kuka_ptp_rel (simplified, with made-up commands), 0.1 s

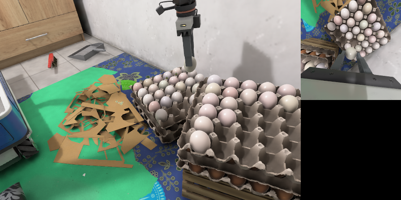R joints -66 70 46 -5 59 37, 710 867 320, 10 6 -99, -52 85 -1, 47. Camera 1129 343 678, -62 46 -64, 65 75 -9

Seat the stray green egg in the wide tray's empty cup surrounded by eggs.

PTP_REL {A1 -0.13, A2 1.02, A3 -0.35, A4 0.14, A5 -0.70, A6 0.12}
GRIP(44.0)
